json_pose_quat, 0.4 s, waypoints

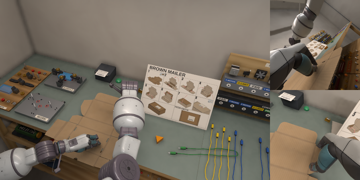R 948 -78 43, -40 23 -89, 90 -8 -43, 32, tips 21 22 153, 21 95 154, 8 54 93. L 721 -40 21, 61 -33 -72, -45 59 -66, 0, tips 20 -54 150, 24 -71 156, 8 -54 93. Base. Camera 195 -451 1009, 69 26 -68, 38 -92 3
{"right": {"position": [0.948, -0.078, 0.043], "rotation": [0.225, -0.731, -0.639, 0.079], "gripper": 0.032, "thumb": [0.021, 0.022, 0.153], "index": [0.021, 0.095, 0.154], "middle": [0.008, 0.054, 0.093]}, "left": {"position": [0.721, -0.040, 0.021], "rotation": [0.240, -0.344, 0.860, -0.291], "gripper": 0.000, "thumb": [0.020, -0.054, 0.150], "index": [0.024, -0.071, 0.156], "middle": [0.008, -0.054, 0.093]}, "base": [0.000, 0.000, 0.000]}

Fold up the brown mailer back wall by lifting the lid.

{"right": {"position": [0.927, -0.079, 0.091], "rotation": [0.170, -0.714, -0.677, 0.043], "gripper": 0.034, "thumb": [0.021, 0.020, 0.153], "index": [0.021, 0.095, 0.155], "middle": [0.008, 0.055, 0.092]}, "left": {"position": [0.724, -0.042, 0.006], "rotation": [0.236, -0.346, 0.862, -0.286], "gripper": 0.018, "thumb": [0.026, -0.023, 0.156], "index": [0.025, -0.070, 0.155], "middle": [0.008, -0.054, 0.092]}}
